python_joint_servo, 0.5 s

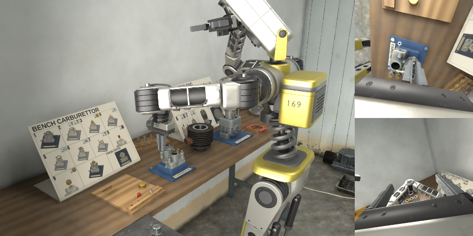R joints 82 10 -30 127 -112 72 44, 294 82 1421, 27 96 -7, 95 -27 -15, 110. L joints 87 45 -104 104 -96 75 147, 431 187 934, 0 0 -100, 100 -5 0, 8. Torso joints 481. Base. Camera -371 1106 1482, 58 -75 -33, -79 -61 -2
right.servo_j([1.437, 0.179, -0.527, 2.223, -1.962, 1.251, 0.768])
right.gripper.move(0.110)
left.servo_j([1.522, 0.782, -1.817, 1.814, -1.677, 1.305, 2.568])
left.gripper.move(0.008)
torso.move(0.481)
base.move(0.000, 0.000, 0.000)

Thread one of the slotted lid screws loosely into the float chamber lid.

right.servo_j([1.438, 0.179, -0.527, 2.224, -1.962, 1.252, 0.769])
left.servo_j([1.514, 0.779, -1.820, 1.812, -1.684, 1.298, 2.572])
left.gripper.move(0.000)
